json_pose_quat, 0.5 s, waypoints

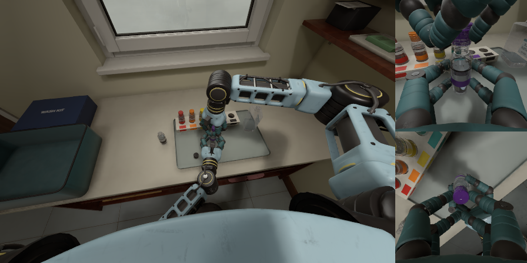R 423 -116 145, 0 0 -100, -74 -67 0, 18, tips 19 -17 130, 19 17 130, -19 5 126, -19 -5 126. L 433 -130 74, 94 -30 -19, -30 -95 1, 26, tips 19 21 130, 19 -21 130, -19 -22 130, -19 20 131. Base. Head -8 56. Camera 123 -12 604, 55 -8 -83, -14 -99 0
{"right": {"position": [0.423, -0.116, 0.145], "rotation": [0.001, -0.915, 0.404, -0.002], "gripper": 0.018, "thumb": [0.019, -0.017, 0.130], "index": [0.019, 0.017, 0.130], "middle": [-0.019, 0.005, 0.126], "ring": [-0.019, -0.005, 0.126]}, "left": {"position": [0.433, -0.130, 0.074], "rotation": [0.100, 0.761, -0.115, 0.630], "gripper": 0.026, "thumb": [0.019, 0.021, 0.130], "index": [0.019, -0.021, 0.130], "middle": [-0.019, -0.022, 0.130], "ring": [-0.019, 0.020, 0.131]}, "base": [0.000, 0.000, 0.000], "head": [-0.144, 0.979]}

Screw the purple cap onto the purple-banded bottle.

{"right": {"position": [0.423, -0.115, 0.132], "gripper": 0.003, "thumb": [0.019, 0.005, 0.120], "index": [0.019, -0.017, 0.111], "middle": [-0.019, -0.016, 0.113], "ring": [-0.019, 0.016, 0.113]}, "left": {"gripper": 0.010, "thumb": [0.019, 0.007, 0.125], "index": [0.019, 0.003, 0.121], "middle": [-0.019, 0.004, 0.119], "ring": [-0.019, -0.004, 0.120]}}
